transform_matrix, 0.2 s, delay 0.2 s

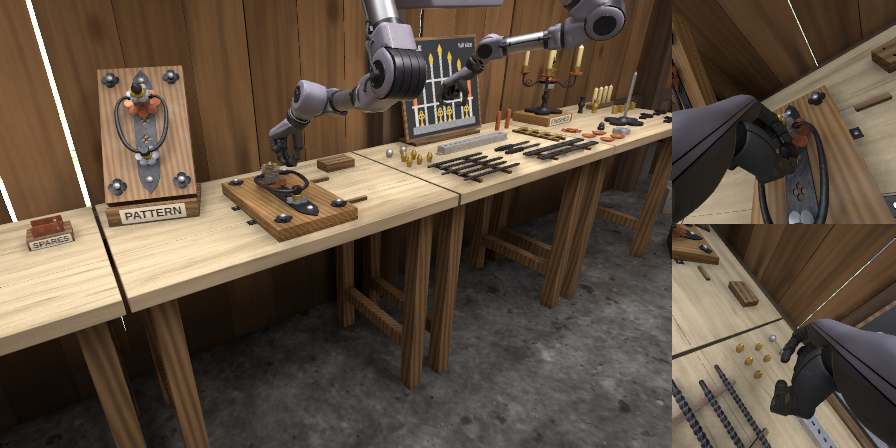R 230 -300 1032, 0 0 -100, 90 43 0, 14, tips 16 26 108, 23 66 110, 5 43 74, -11 40 66, -27 38 59. L 242 329 952, 3 0 -100, -96 -28 -3, 20, tips 15 -29 124, 22 -65 126, 5 -63 126, -12 -42 56, -28 -39 52. Base. Camera -871 847 1323, 77 -46 -43, -53 -85 -3
right matrix: -0.426 0.905 0.000 0.230 0.905 0.426 0.004 -0.300 0.004 0.002 -1.000 1.032; gripper: 0.014; thumb: 0.016 0.026 0.108; index: 0.023 0.066 0.110; middle: 0.005 0.043 0.074; ring: -0.011 0.040 0.066; little: -0.027 0.038 0.059
left matrix: 0.276 -0.961 0.033 0.242 -0.961 -0.276 0.003 0.329 0.006 -0.033 -0.999 0.952; gripper: 0.020; thumb: 0.015 -0.029 0.124; index: 0.022 -0.065 0.126; middle: 0.005 -0.063 0.126; ring: -0.012 -0.042 0.056; little: -0.028 -0.039 0.052
base: 0.000 0.000 0.000

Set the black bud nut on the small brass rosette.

right matrix: -0.426 0.905 0.001 0.230 0.905 0.426 0.003 -0.300 0.002 0.002 -1.000 1.033; ring: -0.012 0.040 0.066
left matrix: 0.288 -0.957 0.034 0.246 -0.958 -0.288 0.002 0.330 0.008 -0.033 -0.999 0.955; gripper: 0.006; thumb: 0.016 -0.045 0.119; index: 0.021 -0.057 0.123; middle: 0.005 -0.055 0.122; ring: -0.011 -0.042 0.057; little: -0.027 -0.039 0.052
